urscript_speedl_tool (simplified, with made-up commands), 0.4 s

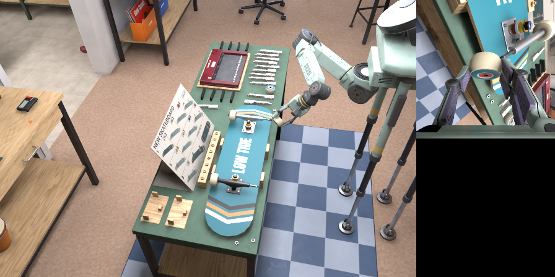R 263 1228 1276, -59 79 16, -65 -58 49, 51. Base. Camera 1346, -5 72 69, 100 7 0

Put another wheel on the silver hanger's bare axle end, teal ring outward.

speedl(in_tool([0.005, -0.004, 0.001, 0.01, 0.01, 1.56]), a=5)
rq_move(192)
set_base([0.000, 0.000, 0.000])
